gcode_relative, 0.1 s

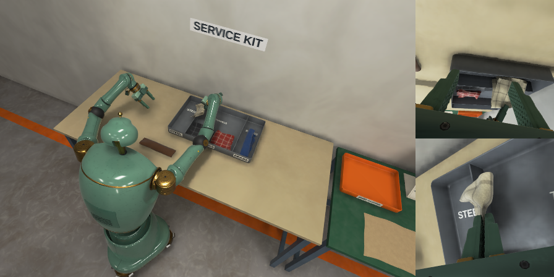R 800 -208 118, 42 39 -82, -3 -89 -45, 3. L 637 135 161, 12 -60 -79, 99 2 14, 70. Base. Camera -352 -580 1287, 60 17 -78, 36 -93 7

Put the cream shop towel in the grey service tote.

T1 G91 G1 X0.6 Y-6.0 Z-3.8 A1.0 B-0.1 C0.0 S2.8
